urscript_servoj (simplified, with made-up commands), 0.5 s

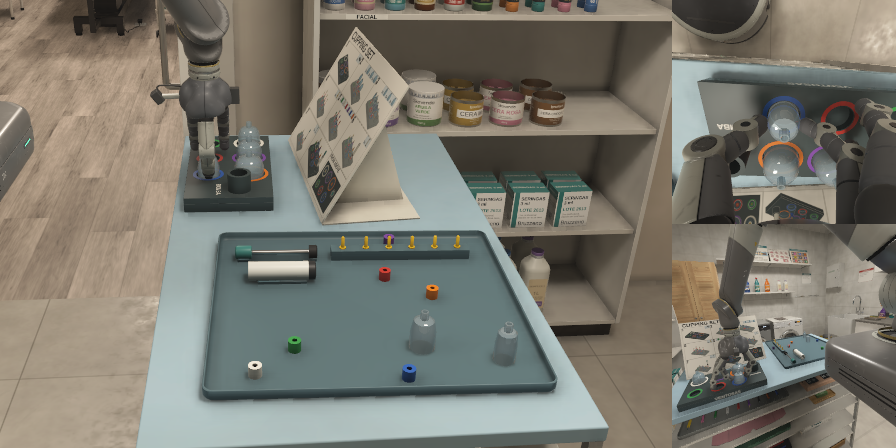R joints -55 39 -11 107 3 39 -67, 422 388 61, 0 2 -100, -4 100 2, 38, tips 0 -32 176, 30 94 176, 0 29 178, -30 94 176. Torso joints 836. Base. Camera 546 -1118 703, 8 88 -46, 100 -7 3
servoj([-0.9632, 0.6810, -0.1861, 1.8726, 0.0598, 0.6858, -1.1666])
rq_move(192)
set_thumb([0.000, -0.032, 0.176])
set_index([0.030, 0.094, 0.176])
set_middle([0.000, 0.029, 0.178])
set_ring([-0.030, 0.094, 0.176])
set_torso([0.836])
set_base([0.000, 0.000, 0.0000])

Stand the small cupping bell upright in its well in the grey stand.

servoj([-0.9094, 0.5850, -0.1991, 1.9001, 0.0065, 0.7661, -1.2299])
rq_move(142)
set_thumb([0.000, -0.048, 0.176])
set_index([0.030, 0.111, 0.167])
set_middle([0.000, 0.046, 0.178])
set_ring([-0.030, 0.111, 0.167])
set_base([0.000, 0.000, -0.0002])
